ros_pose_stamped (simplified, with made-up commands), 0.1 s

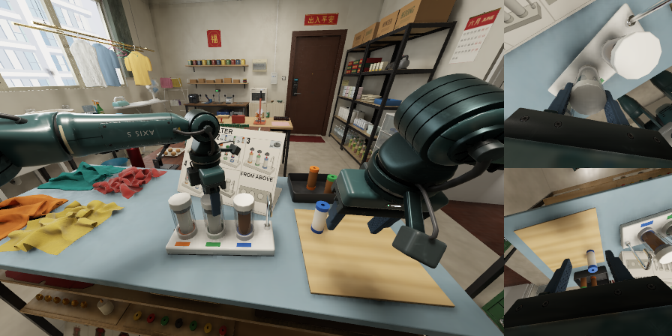R 323 -208 204, 34 -7 -94, 20 98 0, 63. L 484 66 139, 0 0 -100, -91 -42 0, 55. Base. Head -5 28. Camera 120 -8 432, 88 -8 -46, -9 -100 0
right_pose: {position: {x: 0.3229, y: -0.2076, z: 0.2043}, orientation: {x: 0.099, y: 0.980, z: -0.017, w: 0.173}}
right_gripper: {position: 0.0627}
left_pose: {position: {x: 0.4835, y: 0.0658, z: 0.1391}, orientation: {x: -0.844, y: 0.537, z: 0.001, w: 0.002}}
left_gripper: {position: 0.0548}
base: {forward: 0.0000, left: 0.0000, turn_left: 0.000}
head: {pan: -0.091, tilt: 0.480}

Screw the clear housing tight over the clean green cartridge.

right_pose: {position: {x: 0.3228, y: -0.2073, z: 0.2045}, orientation: {x: 0.100, y: 0.980, z: -0.017, w: 0.173}}
left_pose: {position: {x: 0.4835, y: 0.0664, z: 0.1392}, orientation: {x: -0.701, y: 0.713, z: -0.001, w: -0.002}}
left_gripper: {position: 0.0449}
base: {forward: -0.0001, left: 0.0000, turn_left: 0.000}
